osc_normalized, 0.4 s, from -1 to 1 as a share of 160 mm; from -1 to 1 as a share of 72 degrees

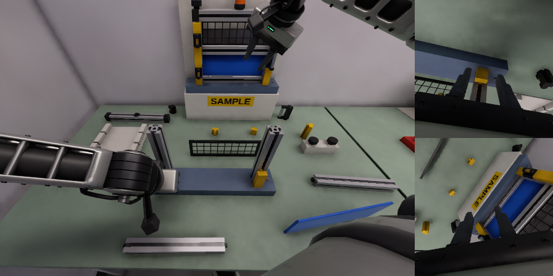R 508 -341 314, 47 -1 -88, 77 49 41, 41. L 367 -3 71, 37 -15 -92, 39 92 0, 48. Base. Head -22 45. Camera 115 -31 479, 65 -27 -71, -38 -92 0

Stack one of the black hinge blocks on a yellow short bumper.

[0.000, 0.000, 0.000, 0.000, 0.000, 0.000, 0.26, 0.195, 0.469, 0.127, -0.017, 0.035, 0.074, 0.13, 0.000, 0.000, 0.000, 0.000, 0.000]
